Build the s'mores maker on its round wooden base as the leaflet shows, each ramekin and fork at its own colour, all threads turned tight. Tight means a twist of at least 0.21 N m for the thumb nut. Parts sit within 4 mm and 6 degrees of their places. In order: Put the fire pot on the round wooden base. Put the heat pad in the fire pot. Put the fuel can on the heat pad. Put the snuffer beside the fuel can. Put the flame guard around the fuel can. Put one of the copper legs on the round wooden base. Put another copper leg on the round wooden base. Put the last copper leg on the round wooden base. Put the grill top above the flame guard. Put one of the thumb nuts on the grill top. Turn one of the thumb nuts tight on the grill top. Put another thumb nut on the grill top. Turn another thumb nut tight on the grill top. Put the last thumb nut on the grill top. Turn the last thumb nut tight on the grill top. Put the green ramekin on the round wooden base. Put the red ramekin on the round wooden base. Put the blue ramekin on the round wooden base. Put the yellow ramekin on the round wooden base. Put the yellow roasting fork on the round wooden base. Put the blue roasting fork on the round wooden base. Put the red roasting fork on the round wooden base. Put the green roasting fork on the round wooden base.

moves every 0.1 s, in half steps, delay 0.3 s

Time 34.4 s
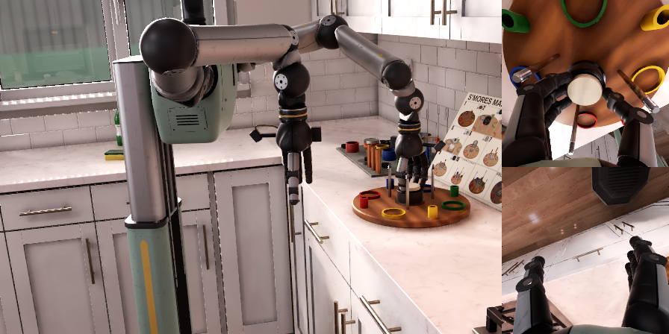C515 R523599562500600500515500599126t500425645i523574647m500574647r477574647e465517518 L606628648502600503437503423053t500535645i523471646m500464647r477471646e561524700

Lt500509500i500485500m500490500r500487500
Lt500505500i500486500r500487500
Li500496500m500499500r500495500
Li500501500m500503500r500501500
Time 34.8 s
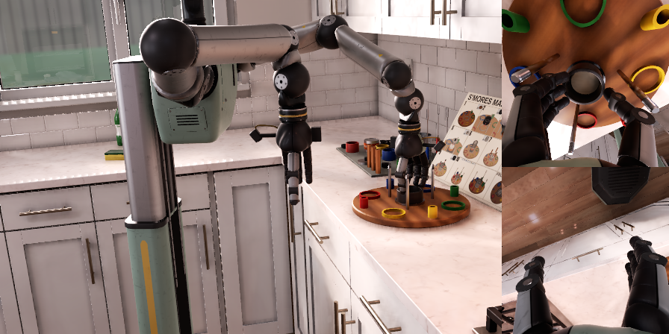C515 R523599562500600500515500599126t500425645i523574647m500574647r477574647e465517518 L606628648502600503436503423062t500539645i523465646m500459647r477465646e561524700

Li500503500m500504500
Lm500504500
hold
hold
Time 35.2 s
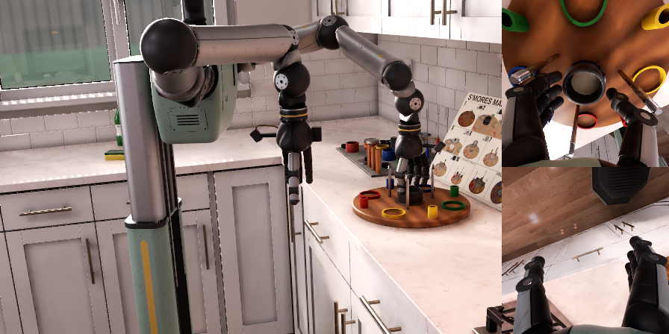C515 R523599562500600500515500599126t500425645i523574647m500574647r477574647e465517518 L606628648502600502437503423068t500542645i523458646m500456647r477458646e561524700

hold
hold
L499498504
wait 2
L497500503
hold
L497496505500498500500t500502500i500499500m500498500r500498500
L490486516500482500500t500504500i500497500m500496500r500496500
L484478529501464498500
L480474544499448498500
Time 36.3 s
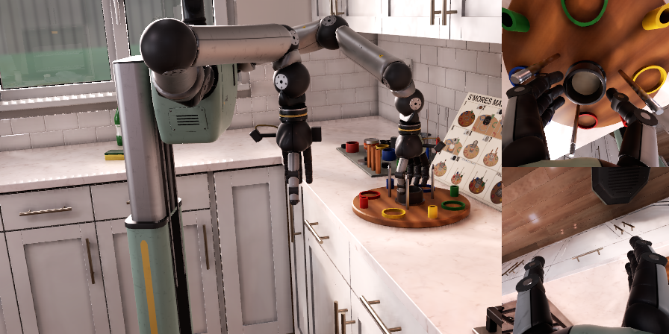C515 R523599562500600500515500599126t500425645i523574647m500574647r477574647e465517518 L606628648502600502437503423065t500542645i523459646m500459647r477459646e561524700

L480474555498438499500r500499500
L483476566500428500500
L483476574501420498500
L482478578501416496500
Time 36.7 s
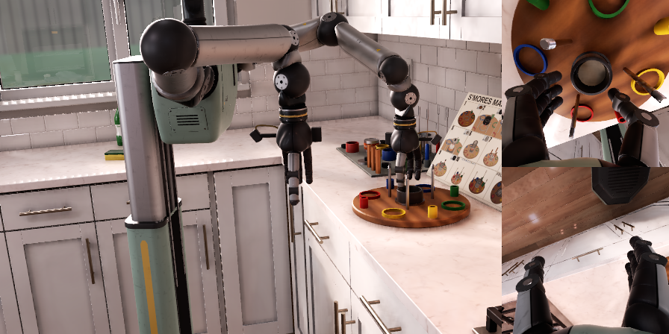C515 R523599561500600500515500599126t500425645i523574647m500574647r477574647e465517518 L604624654502600503458503409072t500546645i523456646m500456647r477456647e562522708

L481478582501414498500e492490570
L482480584502414499500e487482565
L485482583502414499500e486488562
L485486583502414499500e482486559
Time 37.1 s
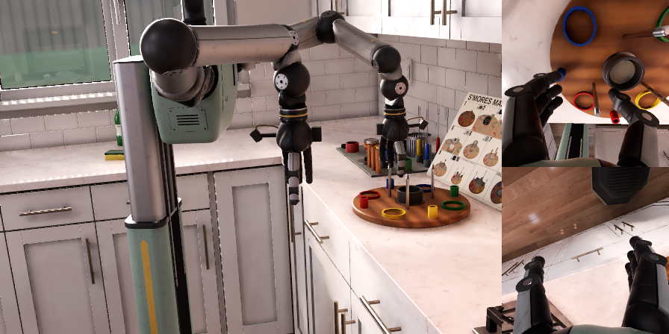C515 R523599562500600500515500599126t500425645i523574647m500574647r477574647e465517518 L600619669502600503515503401073t500546645i523456646m500456647r477456647e562521726

L485486583502414499500e480484555
L485488581502414499500e480494555
L487490581502414501500e476488552
L488490584504412501500e477492550
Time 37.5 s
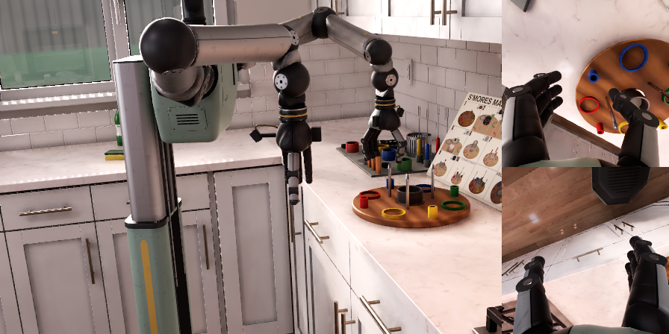C515 R523599562500600500515500599126t500425645i523574647m500574647r477574647e465517518 L597616687501600505573503432073t500546645i523456646m500456647r477456647e559517741

L489492582504412501500e476502552
L490494578504416501500e478506546
L490496578504414501500e474498543
L490496576504414501500e472500544
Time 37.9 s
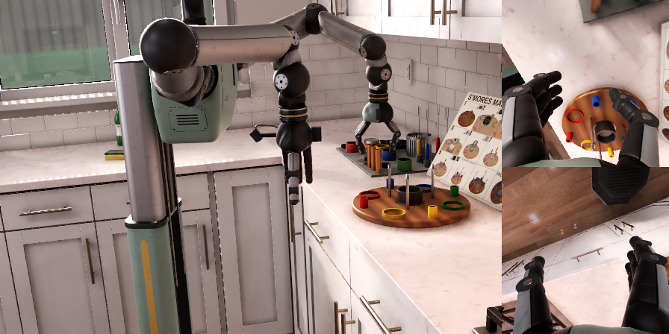C515 R523598562500600500515500599126t500425645i523574647m500574647r477574647e465517518 L595613705498600506600503492073t500546645i523456646m500456647r477456647e553515754

L492496577502416501500e474510543
L494500577502416501500
L494502579501414502500
L496502578501414502500
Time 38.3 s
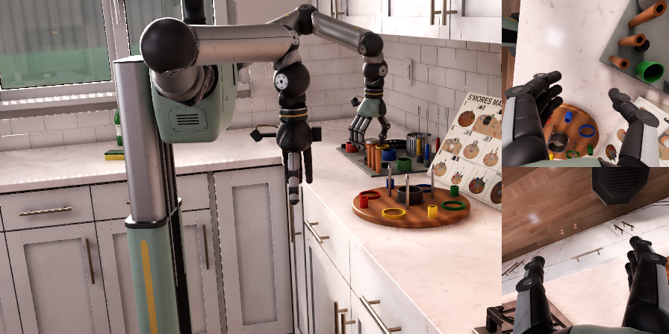C515 R523599562500600500515500599126t500425645i523574647m500574647r477574647e465517518 L593613722493600505584503554073t500546645i523456646m500456647r477456647e547516765

L497502576501416502500
L497504574501416502500e473516532
L499504576501416502500
L501506577501414502500
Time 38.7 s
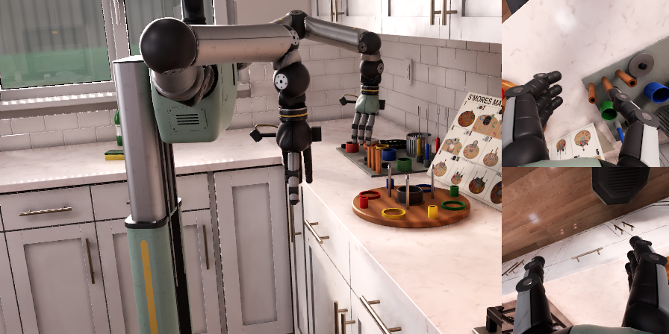C515 R523598562500600500515500599126t500425645i523574647m500574647r477574647e465517518 L592613739490599500533503594073t500546645i523456646m500456647r477456647e540520776

L503508577501412502500
L506510578500414500500
L506512578500416500500
L510512579499414502500e484516514
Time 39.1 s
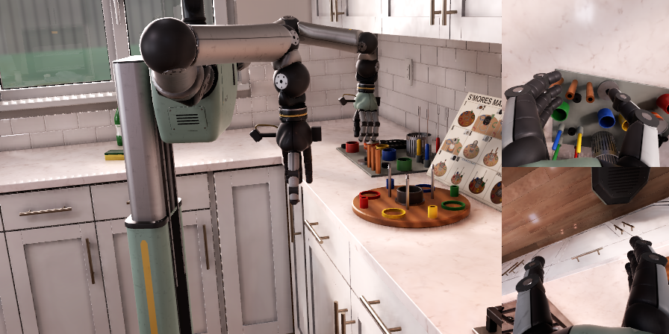C515 R523598562500600500515500599126t500425645i523574647m500574647r477574647e465517518 L592614756490599493469503595073t500546645i523456646m500456647r477456647e533525784

L515512578499414502500e489512510
L521514580498414501500e497512503
L522514580498414499500
L525512579498416499500
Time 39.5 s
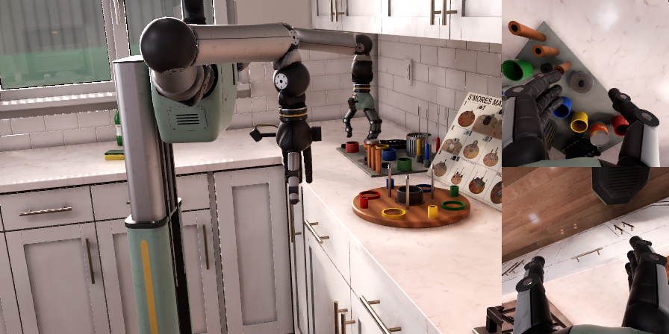C515 R523598562500600500515500599126t500425645i523574647m500574647r477574647e465517518 L595617773495599487417503556073t500546645i523456646m500456647r477456647e527529789

L529512580498414499500
L530510574499418498500
L530510574499420498500
L530508568499426498500
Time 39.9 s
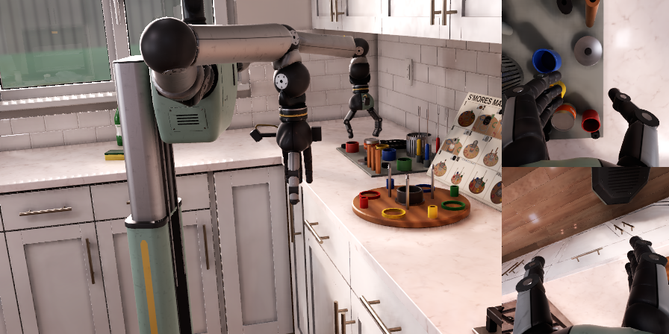C515 R523598562500600500515500599126t500425645i523574647m500574647r477574647e465517518 L600621791503599484400502492073t500546645i523456646m500456647r477456647e527533790

L528508559499434498500
L522506549499444496500
L517504538499456496500e523512481
L509500521501476498500e518502486
